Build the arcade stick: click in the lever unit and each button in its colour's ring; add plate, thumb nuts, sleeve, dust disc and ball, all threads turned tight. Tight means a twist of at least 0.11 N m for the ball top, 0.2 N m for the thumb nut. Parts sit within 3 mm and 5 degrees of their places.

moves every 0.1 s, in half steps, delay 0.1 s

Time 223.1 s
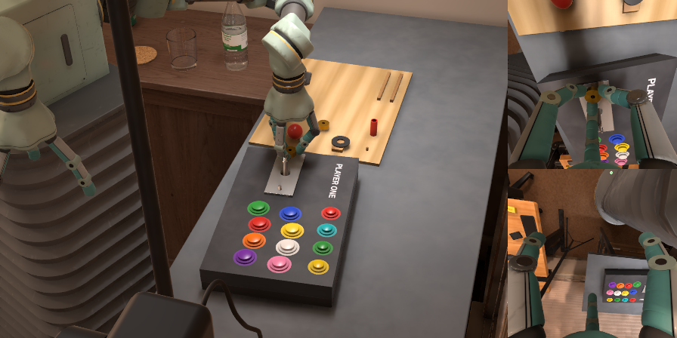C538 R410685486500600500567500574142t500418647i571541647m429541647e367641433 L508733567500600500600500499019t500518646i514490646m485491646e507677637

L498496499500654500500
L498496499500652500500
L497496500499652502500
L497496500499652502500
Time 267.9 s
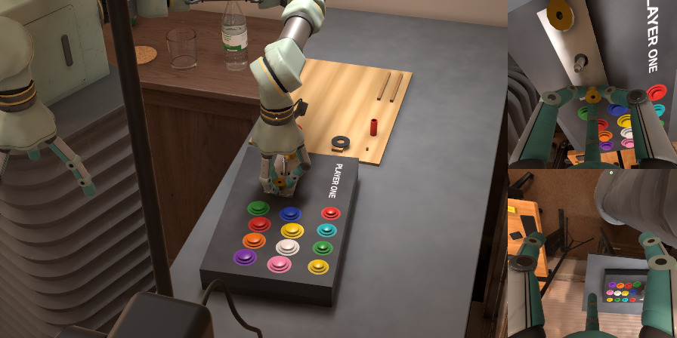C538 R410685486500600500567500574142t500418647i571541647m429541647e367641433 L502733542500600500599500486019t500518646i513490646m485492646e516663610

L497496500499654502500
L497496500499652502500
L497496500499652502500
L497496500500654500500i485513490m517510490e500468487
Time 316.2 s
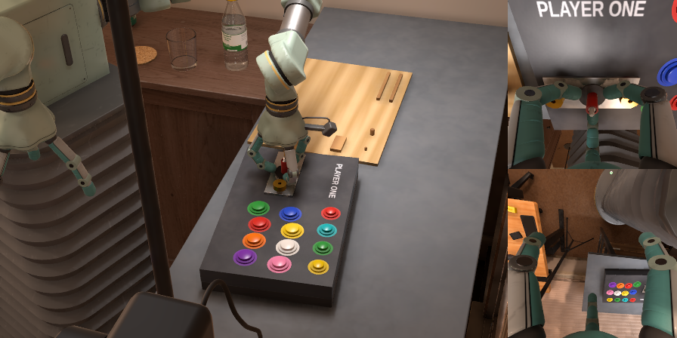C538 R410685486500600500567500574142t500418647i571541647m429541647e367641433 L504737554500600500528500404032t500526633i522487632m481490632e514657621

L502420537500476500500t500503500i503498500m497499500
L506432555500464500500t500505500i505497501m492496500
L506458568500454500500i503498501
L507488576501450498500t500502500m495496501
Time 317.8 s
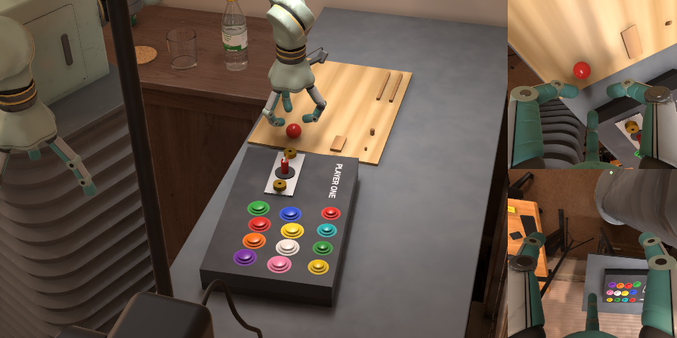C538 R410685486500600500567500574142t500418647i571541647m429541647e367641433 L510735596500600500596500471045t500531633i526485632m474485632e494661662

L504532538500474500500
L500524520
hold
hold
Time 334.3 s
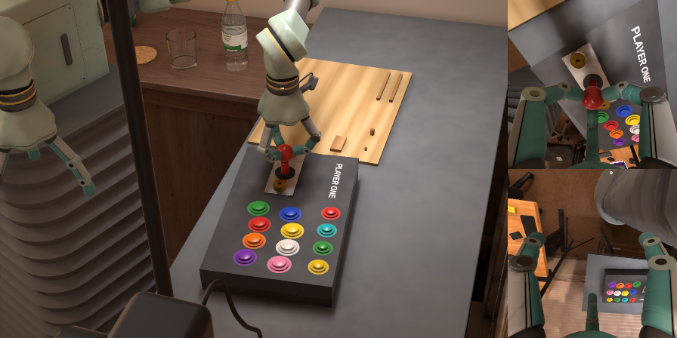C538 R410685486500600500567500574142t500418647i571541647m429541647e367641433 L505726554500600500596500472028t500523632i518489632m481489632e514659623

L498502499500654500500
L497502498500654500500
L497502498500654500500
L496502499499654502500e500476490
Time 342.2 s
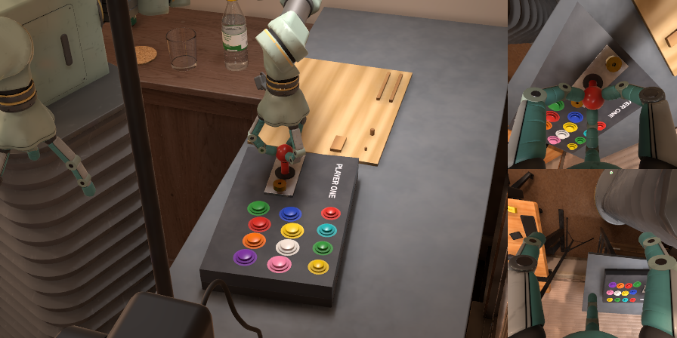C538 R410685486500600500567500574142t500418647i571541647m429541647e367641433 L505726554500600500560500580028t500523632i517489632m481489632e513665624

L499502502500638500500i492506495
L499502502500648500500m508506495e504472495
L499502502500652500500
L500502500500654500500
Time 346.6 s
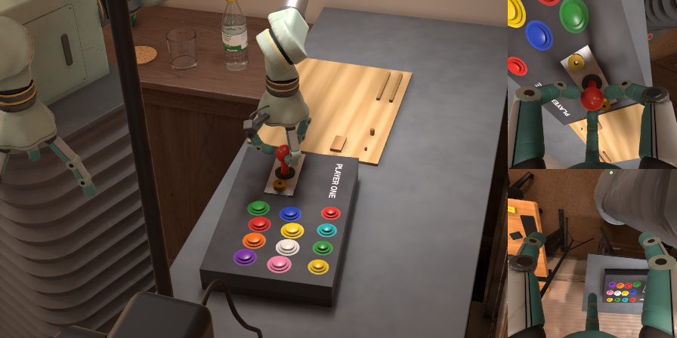C538 R410685486500600500567500574142t500418647i571541647m429541647e367641433 L505726554500600500401500511038t500527632i523486633m477487632e513646620

L497498500500348500500
L497498500501348498500e503518500
L497498500501346498500
L497498500501346498500
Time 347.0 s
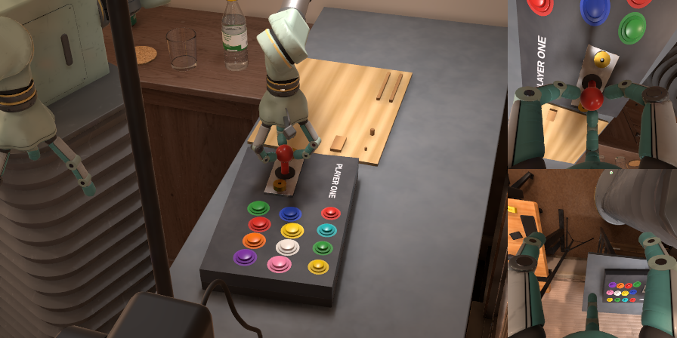C538 R410685486500600500567500574142t500418647i571541647m429541647e367641433 L505726554500600500418500442038t500527632i523486633m477487632e513650622

L497498500500346500500
L499498502500346500500
L499496502500346500500
L499498502501346498500
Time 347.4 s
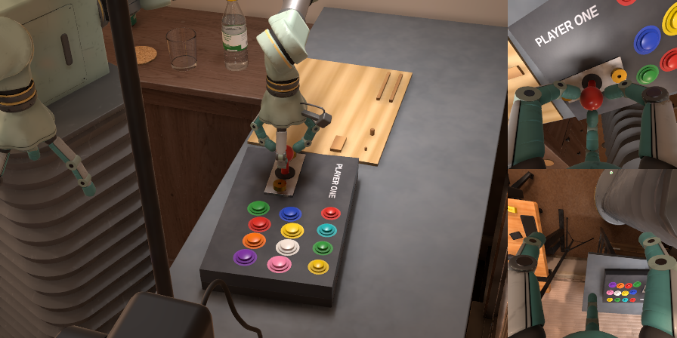C538 R410685486500600500567500574142t500418647i571541647m429541647e367641433 L505726554500600500499500400038t500527632i523486633m477487632e514653622

L497496500501348498500e502518501
L497498500501348498500
L497498500501348498500
L497498500500346500500
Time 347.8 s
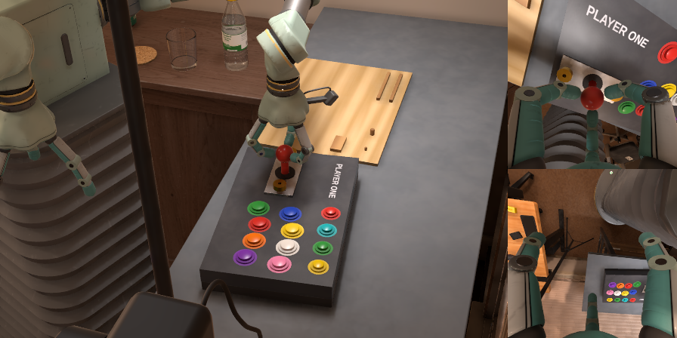C538 R410685486500600500567500574142t500418647i571541647m429541647e367641433 L505726554500600500573500432038t500527632i523486633m477487632e514657623

L497498500500346500500
L497496500500346500500
L497496500501346498500e501520496
L497498500501346498500
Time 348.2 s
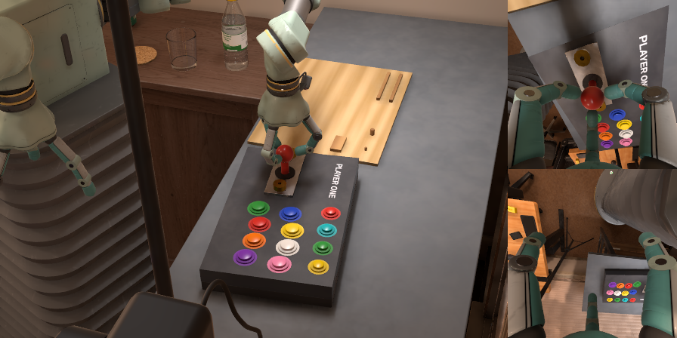C538 R410685486500600500567500574142t500418647i571541647m429541647e367641433 L505726554500600500600500509038t500527632i523486633m477487632e514661624

L497498500501346498500
L497498500500348500500
L497496500500348500500
L499498502500348500500
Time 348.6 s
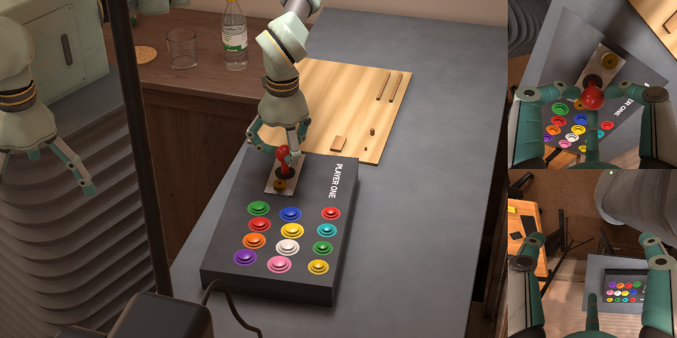C538 R410685486500600500567500574142t500418647i571541647m429541647e367641433 L505726554500600500560500580038t500527632i523486633m477487632e513665624

L499498502500372500500
L499498502500416500500
hold
hold
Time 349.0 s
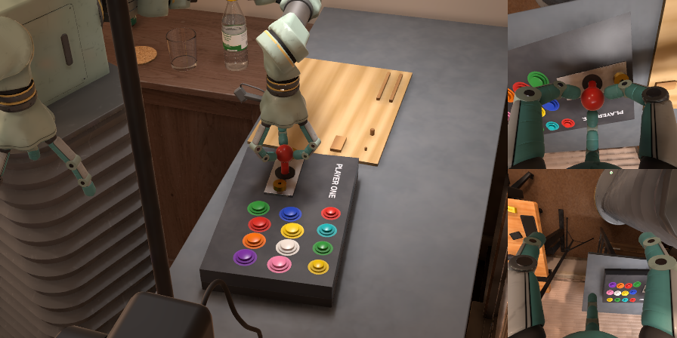C538 R410685486500600500567500574142t500418647i571541647m429541647e367641433 L505726554500600500491500600038t500527632i523486633m477487632e513669624

hold
hold
L497496500t500495500i496502500m503502500
L497494500500508500500i496503500m504502500e502490494
L497494500500546500500t500495500i496503500
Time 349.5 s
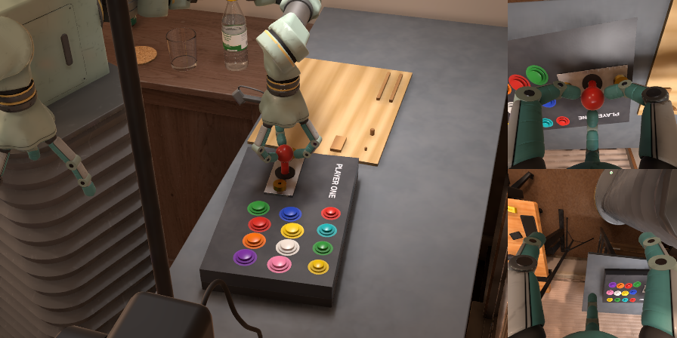C538 R410685486500600500567500574142t500418647i571541647m429541647e367641433 L505726554500600500486500599037t500526632i523487633m477487632e513669624

L497496500500592500500t500497500i496503500m504502500
L497496500500628500500t500502500i496503500m504502500
L497498500500640500500t500501500i499500500m501500500
L497502500500620500500t500498498i497502497m504502497
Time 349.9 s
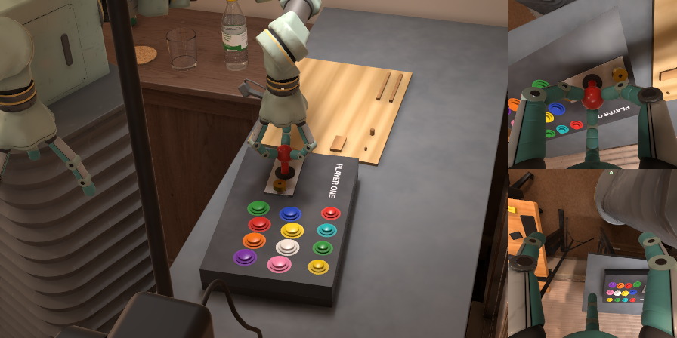C538 R410685486500600500567500574142t500418647i571541647m429541647e367641433 L505726554500600500522500597028t500523633i518489633m480489633e513666624

L497504500500598500500t500495498i493504495m507503496
L499504502500598500500t500494497i493505495m507504496
L499502502500616500500i492505495m508504496
L499502502500638500500t500494497m508505495e502476497
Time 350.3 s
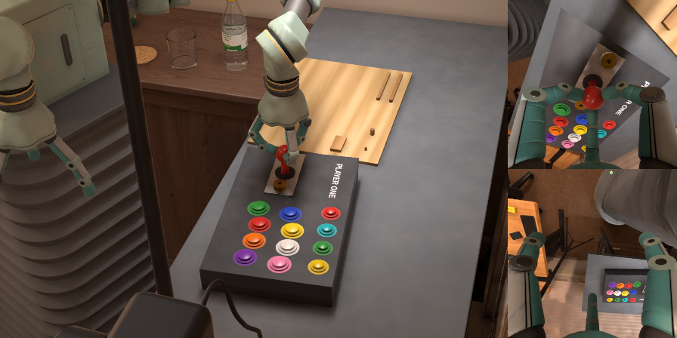C538 R410685486500600500567500574142t500418647i571541647m429541647e367641433 L505726554500600500575500567028t500523632i518489632m481489632e513664623

L497502500499648502500
L497502500499652502500i492506495
L497502500499654502500
L498502499500654500500
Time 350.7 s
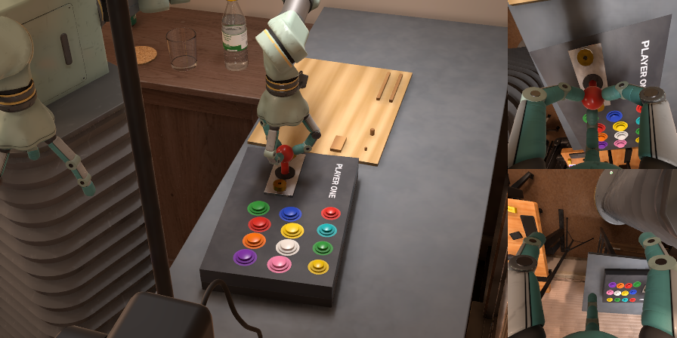C538 R410685486500600500567500574142t500418647i571541647m429541647e367641433 L505726554500600500600500496028t500523632i518489632m482489632e514660623

L498502499500654500500
L498502499500654500500e501474488
L498502499500654500500
L498502499499654502500
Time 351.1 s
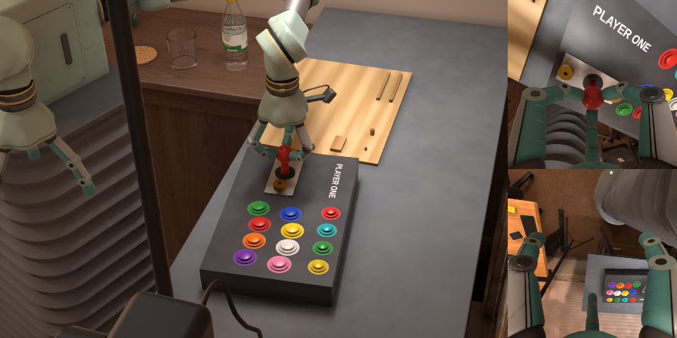C538 R410685486500600500567500574142t500418647i571541647m429541647e367641433 L505726554500600500564500423028t500523632i518489632m482489632e514657623

L498500499499654502500
L497500498499654502500
L497500498500654500500
L496500499500654500500e500474487
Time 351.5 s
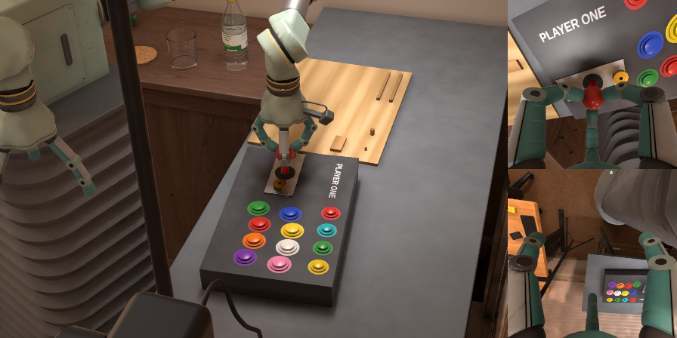C538 R410685486500600500567500574142t500418647i571541647m429541647e367641433 L505726554500600500486500401028t500523632i518489632m481489632e514653622

L496500499500654500500
L496500499500654500500
L496500499499654502500
L496500499499654502500
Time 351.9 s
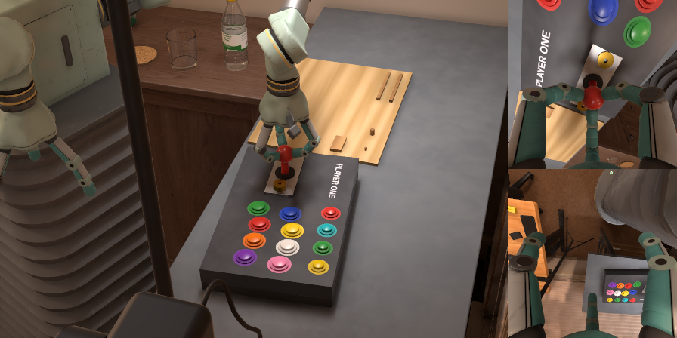C538 R410685486500600500567500574142t500418647i571541647m429541647e367641433 L505726554500600500423500436028t500523632i518489632m481489632e513649621

L496500499499654502500
L496500499500654500500
L496500499500654500500e499472484
L494500501500654500500
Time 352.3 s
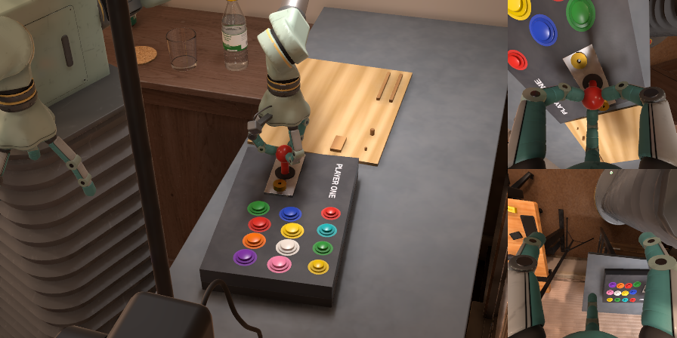C538 R410685486500600500567500574142t500418647i571541647m429541647e367641433 L505726554500600500403500524028t500523632i518489632m481489632e513646621

L494500501500646500500
L494500501500608500500
hold
L496500502500524500500
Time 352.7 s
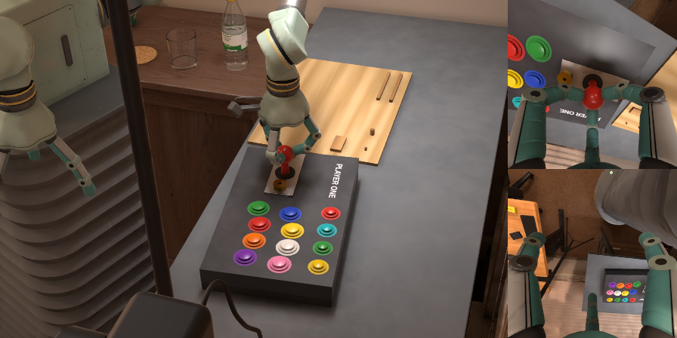C538 R410685486500600500567500574142t500418647i571541647m429541647e367641433 L505726554500600500443500582028t500523632i518489632m481489632e513642619

hold
hold
hold
Lt500497498i496503498m504503498
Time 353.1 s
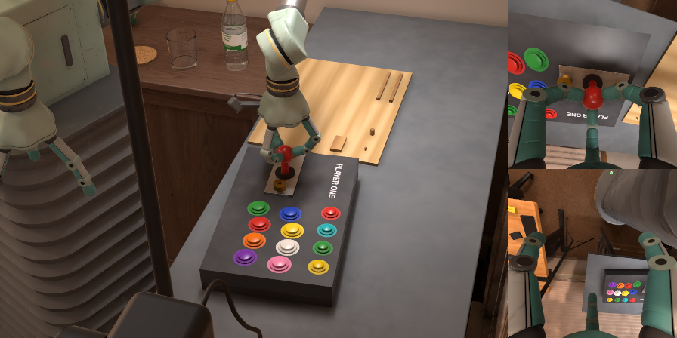C538 R410685486500600500567500574142t500418647i571541647m429541647e367641433 L505726554500600500459500591028t500523632i518489632m481489632e513641619

Lt500501500i499500500m501500500
L496498502t500502500i501499500m499499500
Lt500503500i503498500m497498500
Lt500504500i504498500m497498500
L497498500t500502500
Li503499500m498499500
hold
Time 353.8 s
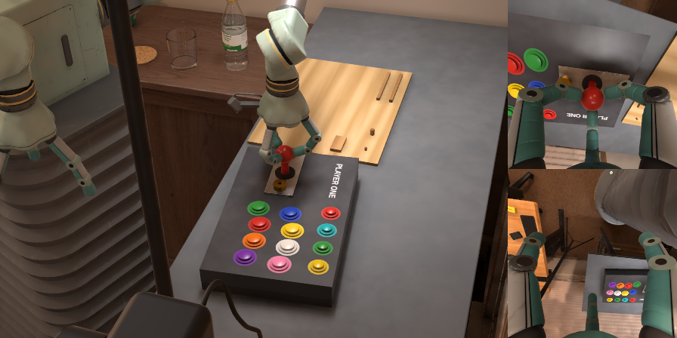C538 R410685486500600500567500574142t500418647i571541647m429541647e367641433 L505727554500600500458500591035t500527632i521487632m478487632e513641619

L497498500500476500500i502500500
L497498500500432500500
L499498502500390500500
L499496502500362500500
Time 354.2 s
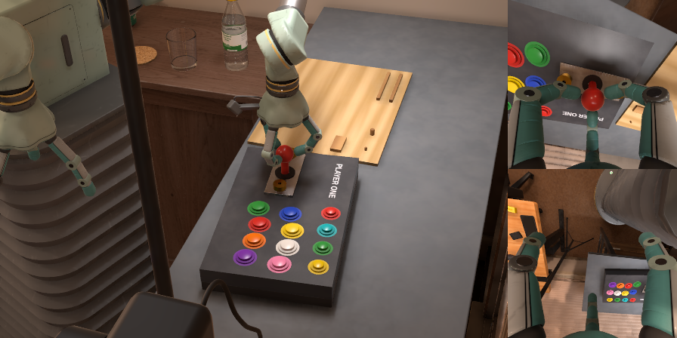C538 R410685486500600500567500574142t500418647i571541647m429541647e367641433 L505727554500600500449500586037t500527632i523486632m477487632e513642619

L499498502500354500500
L497498500501352498500
L497498500501350498500
L497496500501350498500e503518502
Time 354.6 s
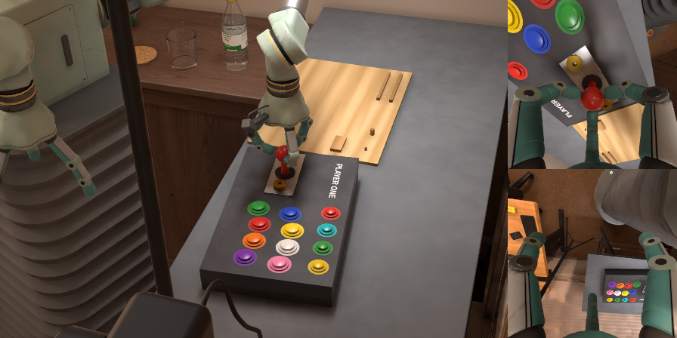C538 R410685486500600500567500574142t500418647i571541647m429541647e367641433 L505727554500600500402500517038t500527632i523486632m477487632e513646620

L497496500500350500500
L497496500500350500500
L497498500500350500500
L499498502501350498500
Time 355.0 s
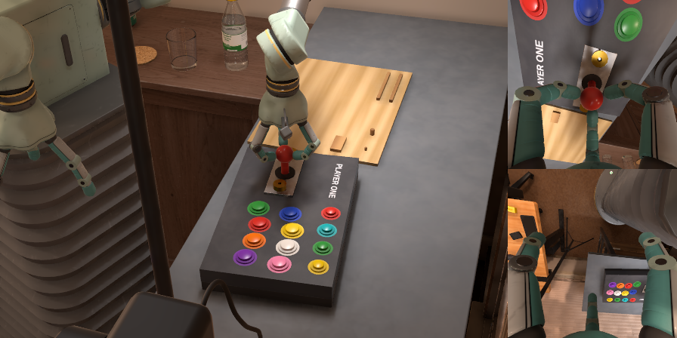C538 R410685486500600500567500574142t500418647i571541647m429541647e367641433 L505726554500600500420500440038t500527632i523486632m477487632e513649621

L499498502501350498500
L499498502501352498500e502518504
L497498500500352497500
L497498500500350500500
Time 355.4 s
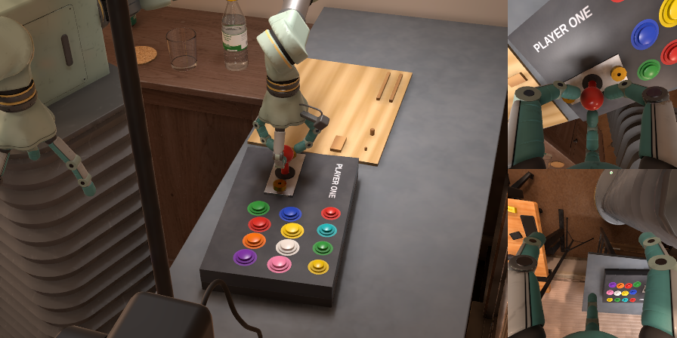C538 R410685486500600500567500574142t500418647i571541647m429541647e367641433 L505727554500600500479500402038t500527632i523486632m477487632e514653622

L497496500500350500500
L497498500500350500500
L497498500501350498500
L497498500501350498500e501516498
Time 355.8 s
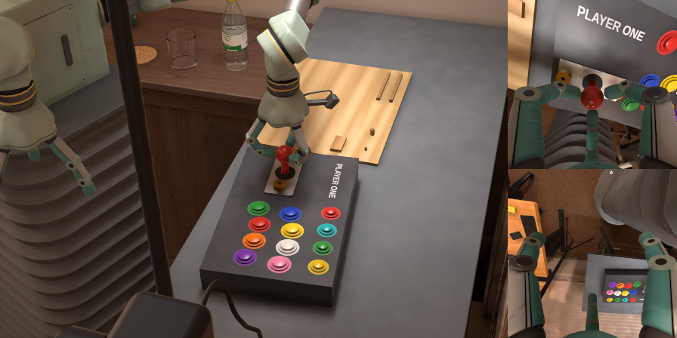C538 R410685486500600500567500574142t500418647i571541647m429541647e367641433 L505727554500600500565500424038t500527632i523486632m477487632e514656623

L497498500501350498500
L497498500500350500500
L497496500500352500500
L497496500500352500500
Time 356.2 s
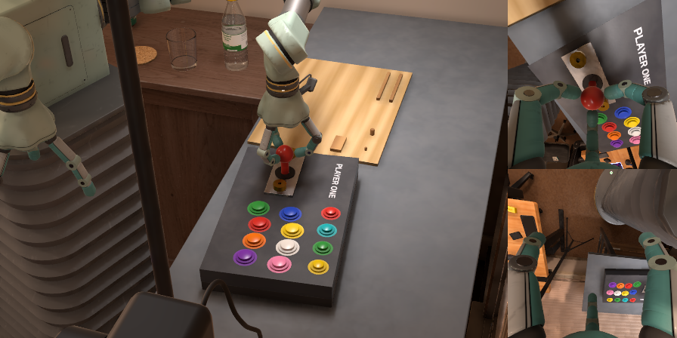C538 R410685486500600500567500574142t500418647i571541647m429541647e367641433 L505727554500600500600500496038t500527632i523486632m477487632e514659623

L499496502500350500500
L499498502501350498500
L499498502501350498500
L497498500501350498500
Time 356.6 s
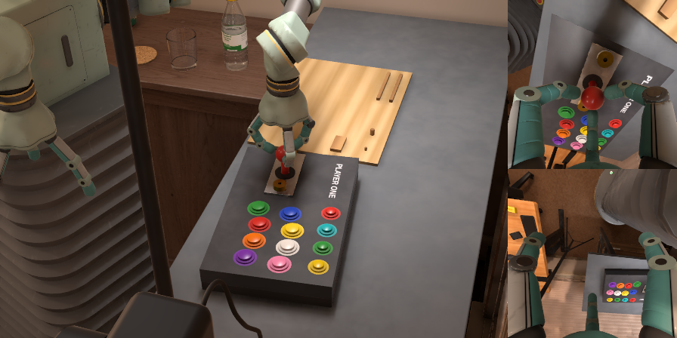C538 R410685486500600500567500574142t500418647i571541647m429541647e367641433 L505726554500600500578500562038t500527632i523486632m477487632e513663624

L497498500500350500500e498524499
L497498500500350500500
L497498500500376500500
L497498500500418500500
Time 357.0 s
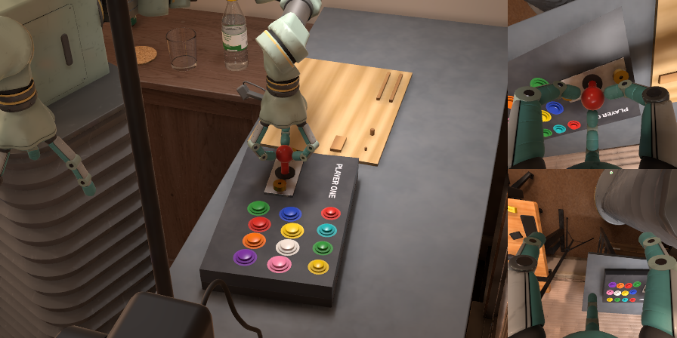C538 R410685486500600500567500574142t500418647i571541647m429541647e367641433 L505726554500600500508500600038t500527632i523486632m477487632e513667624

hold
hold
hold
hold
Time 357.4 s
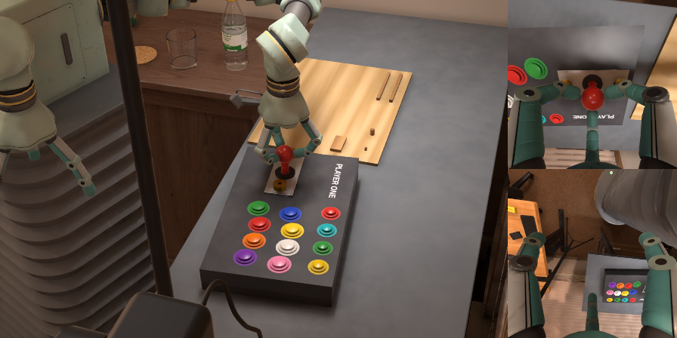C538 R410685486500600500567500574142t500418647i571541647m429541647e367641433 L505727554500600500473500596038t500527632i523486632m477487632e513669624

L497496500t500496500i497502500m503502500
L497494500500508500500t500495500i496503500m504502500
L497494500500548500500
L497496500500592500500t500497500i496502500m504502500
L499496502498630499500t500502500i496502500m504502500
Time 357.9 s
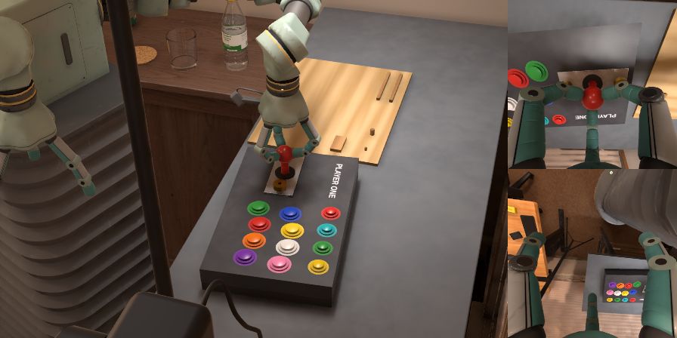C538 R410685486500600500567500574142t500418647i571541647m429541647e367641433 L505726554500600500483500599030t500523632i520489632m480489632e513669624

L499498502498642499500i496502500m500499500
L497500500500620500500t500501500i499501499m501500499
L497504500500596500500t500497499i496503497m505502497e503480492
L497504500500594500500t500494498i494505495m508504496
